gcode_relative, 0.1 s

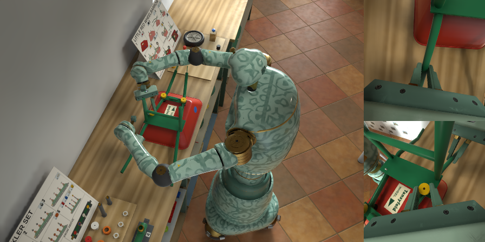R 542 17 961, -43 51 -75, 77 64 0, 26. L 562 178 896, -5 -34 -94, -99 14 0, 15. Base. Camera 67 1038 2391, 17 -57 -80, -96 -30 0

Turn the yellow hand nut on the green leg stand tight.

T1 G91 G1 X-1.0 Y-0.5 Z0.0 A-0.1 B-0.1 C-8.2 S0.0
T2 G91 G1 X0.0 Y0.0 Z0.0 A0.0 B0.0 C0.0 S0.3
